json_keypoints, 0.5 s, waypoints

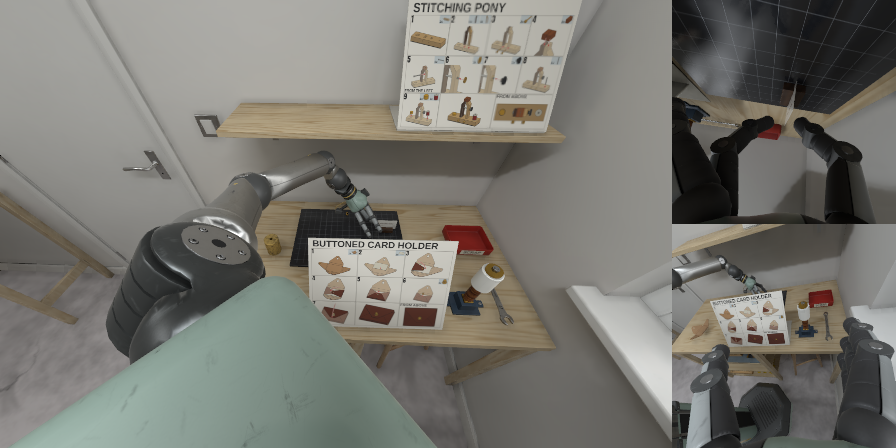R 402 -248 459, 46 76 -46, 80 -58 -16, 126, tips 0 -75 145, 23 74 147, 0 74 147, -23 74 147. L 647 440 107, 45 -44 -78, 64 77 -6, 22, tips 0 21 145, 23 -103 129, 0 -19 146, -23 -103 129. Base. Head 48 47. Camera 107 59 755, 46 51 -73, 74 -67 0
{"right": {"points": [346.6, -338.7, 513.5, 344.0, -205.0, 470.5, 460.5, -290.0, 447.2], "thumb": [0.0, -75.3, 145.1], "index": [23.0, 73.6, 146.7], "middle": [0.0, 73.6, 146.7], "ring": [-23.0, 73.6, 146.7]}, "left": {"points": [593.1, 492.2, 200.4, 660.4, 456.2, 105.4, 633.4, 423.6, 108.1], "thumb": [0.0, 20.8, 145.2], "index": [23.0, -102.7, 128.8], "middle": [0.0, -19.3, 146.2], "ring": [-23.0, -102.5, 128.9]}, "base": [0.0, 0.0, 0.000], "head": [0.836, 0.821]}

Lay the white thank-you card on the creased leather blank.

{"right": {"points": [346.5, -338.4, 513.6, 343.8, -204.7, 470.7, 460.3, -289.6, 447.2]}, "left": {"points": [625.6, 466.9, 195.9, 695.7, 433.1, 102.0, 666.0, 402.7, 100.5], "thumb": [0.0, 20.6, 145.2], "index": [23.0, -102.4, 129.0], "middle": [0.0, -19.9, 146.1], "ring": [-23.0, -102.2, 129.1]}, "base": [0.1, -0.1, 0.000], "head": [0.835, 0.820]}
